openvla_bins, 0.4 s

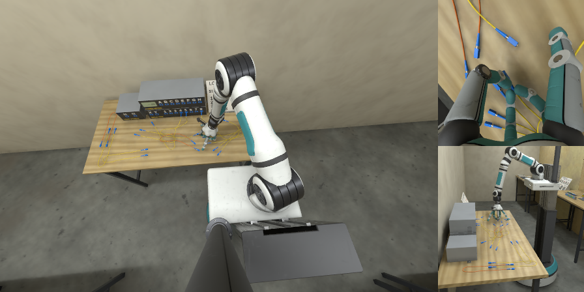R -88 -64 1043, -31 42 85, 95 5 32, 10, tips 0 -12 131, 95 -31 143, 9 11 131, -8 10 132, -97 -31 141. Base. Camera 950, 0 -41 -91

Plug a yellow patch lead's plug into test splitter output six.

128 121 112 128 128 128 11 128 128 128 130 127 127 128 128 129 127 128 129 125 127 127 128 128 128
